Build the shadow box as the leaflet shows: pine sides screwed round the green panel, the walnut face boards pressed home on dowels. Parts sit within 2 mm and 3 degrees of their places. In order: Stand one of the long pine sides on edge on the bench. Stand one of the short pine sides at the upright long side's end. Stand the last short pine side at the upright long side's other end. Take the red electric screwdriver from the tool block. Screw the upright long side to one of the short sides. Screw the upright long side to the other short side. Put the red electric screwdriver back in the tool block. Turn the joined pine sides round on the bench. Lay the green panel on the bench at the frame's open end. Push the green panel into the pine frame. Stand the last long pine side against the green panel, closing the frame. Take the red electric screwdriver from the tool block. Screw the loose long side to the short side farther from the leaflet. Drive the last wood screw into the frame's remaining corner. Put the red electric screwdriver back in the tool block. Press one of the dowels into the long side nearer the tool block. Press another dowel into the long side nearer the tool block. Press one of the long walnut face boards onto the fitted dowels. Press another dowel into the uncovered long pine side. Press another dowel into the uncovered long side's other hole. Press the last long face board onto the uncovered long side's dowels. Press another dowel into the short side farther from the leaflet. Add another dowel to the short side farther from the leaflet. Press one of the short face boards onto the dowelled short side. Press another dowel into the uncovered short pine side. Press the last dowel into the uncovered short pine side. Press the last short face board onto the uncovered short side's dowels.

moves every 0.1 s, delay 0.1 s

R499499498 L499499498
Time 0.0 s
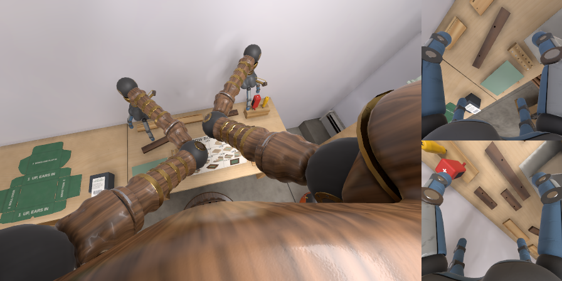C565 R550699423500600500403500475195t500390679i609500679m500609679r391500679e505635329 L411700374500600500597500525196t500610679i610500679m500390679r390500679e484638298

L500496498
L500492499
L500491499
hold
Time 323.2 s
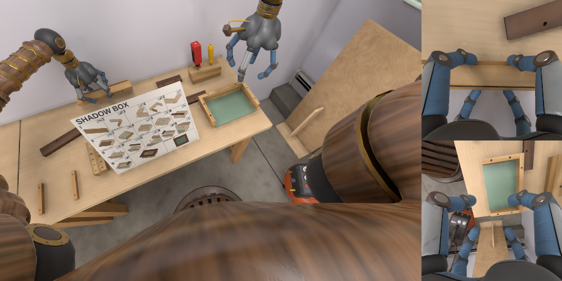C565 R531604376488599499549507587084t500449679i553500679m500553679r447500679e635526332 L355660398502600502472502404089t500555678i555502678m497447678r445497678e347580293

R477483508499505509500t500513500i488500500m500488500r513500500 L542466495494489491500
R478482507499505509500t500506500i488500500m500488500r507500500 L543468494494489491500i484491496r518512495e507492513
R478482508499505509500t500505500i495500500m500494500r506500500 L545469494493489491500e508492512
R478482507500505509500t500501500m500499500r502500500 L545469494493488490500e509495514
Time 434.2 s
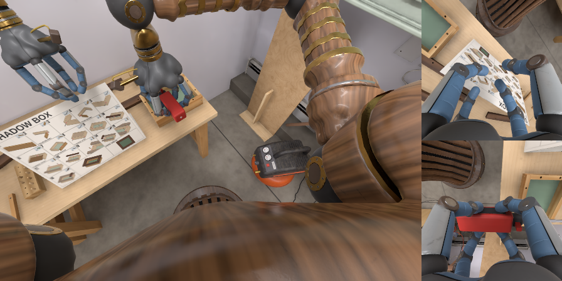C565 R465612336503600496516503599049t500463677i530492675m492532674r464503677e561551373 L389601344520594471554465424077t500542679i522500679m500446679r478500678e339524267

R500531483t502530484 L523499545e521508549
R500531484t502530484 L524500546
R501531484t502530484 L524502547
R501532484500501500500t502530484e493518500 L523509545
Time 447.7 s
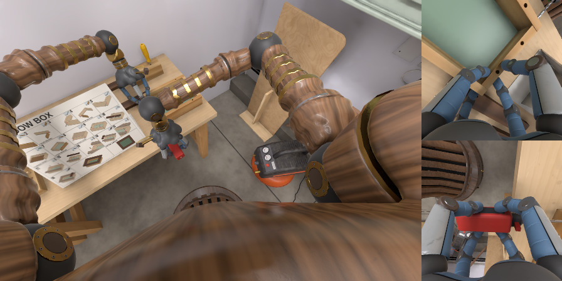C565 R455677326504600496518503598049t500462677i529491675m491531674r463503677e544587371 L410670390523592468553461425077t500540679i517498683m500444679r484498682e366572317

hold
R495498508
hold
hold
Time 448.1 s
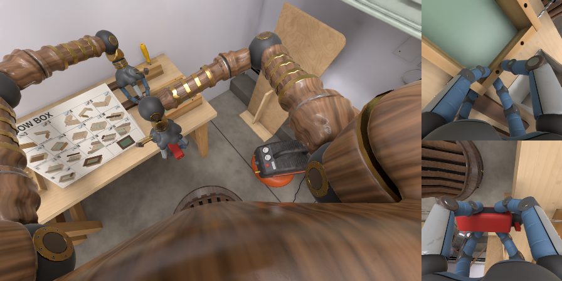C565 R454677326504600496518503598049t500462677i529491675m491531674r463503677e544587371 L410670390523592468553461425077t500540679i517498683m500444679r484498682e366572317

hold
hold
hold
hold
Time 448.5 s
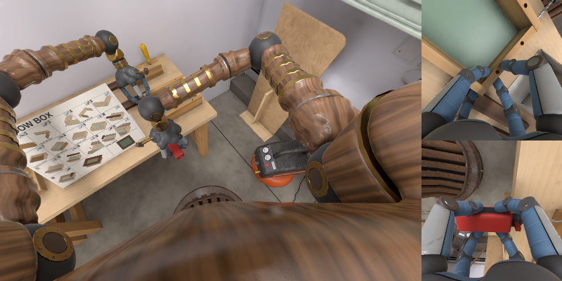C565 R454677326504600496518503598049t500462677i529491675m491531674r463503677e544587371 L410670390523592468553461425077t500540679i517498683m500444679r484498682e366572317

hold
hold
hold
hold
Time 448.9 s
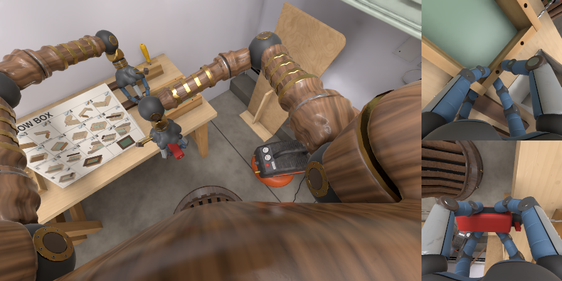C565 R454677327504600496518503598049t500462677i529491675m491531674r463503677e544587371 L410670390523592468553461425077t500540679i517498683m500444679r484498682e366572317

hold
hold
hold
hold
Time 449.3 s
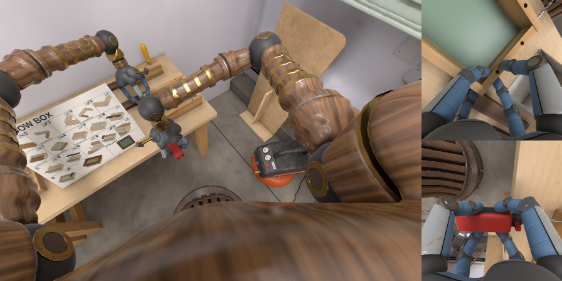C565 R454676327504600496518503598049t500462677i529491675m491531674r463503677e544587371 L410670390523592468553461425077t500540679i517498683m500444679r484498682e366572317

hold
hold
hold
hold
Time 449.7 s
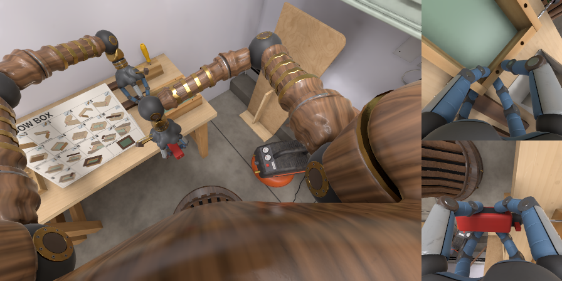C565 R454676327504600496518503598049t500462677i529491675m491531674r463503677e544587371 L410670390523592468553461425077t500540679i517498683m500444679r484498682e366572317

R496498507
hold
R495498508
hold
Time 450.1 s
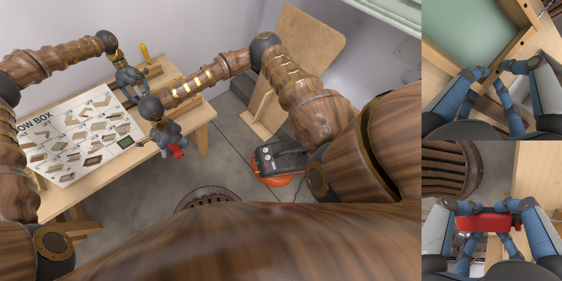C565 R454676327504600496518503598049t500462677i529491675m491531674r463503677e544587371 L410670390523592468553461425077t500540679i517498683m500444679r484498682e366572317

hold
hold
R495498508
hold
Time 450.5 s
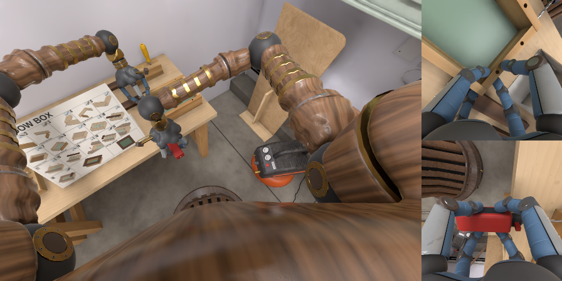C565 R454677327504600496518503598049t500462677i529491675m491531674r463503677e544587371 L410670390523592468553461425077t500540679i517498683m500444679r484498682e366572317

Lt500503500i496502497r504502497
R495498508 Lt500505499i497504497m501503499r503504497
Lt500506500i497506497m501504499r504506497
Lt500506503i494507496m501505499r507506495
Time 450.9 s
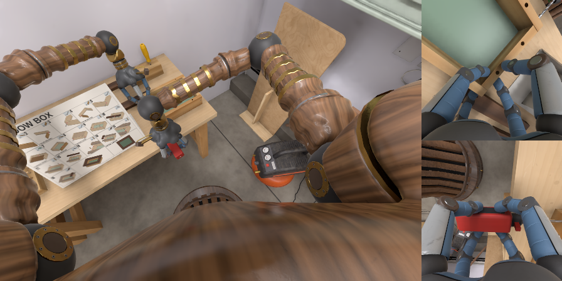C565 R454677327504600496518503598049t500462677i529491675m491531674r463503677e544587371 L410671390522592469553462424077t500541675i518500681m500444678r484501681e366572317

R495498508 Lt500506506i489505493r510505493
Lt500503507i485502491m501505500r513502492
hold
R495498508
